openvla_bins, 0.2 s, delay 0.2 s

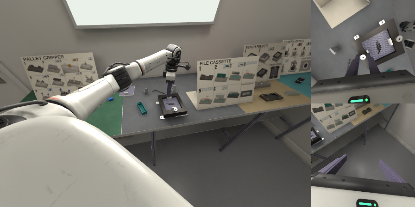R 416 184 84, 30 25 92, 80 45 -38, 128. L 87 -69 689, 0 71 71, -16 70 -70, 30. Base. Head 36 45. Camera 513, 0 -71 -71

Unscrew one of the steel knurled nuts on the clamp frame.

128 128 128 128 128 128 255 128 128 128 128 190 190 60 128 128 128 128 128
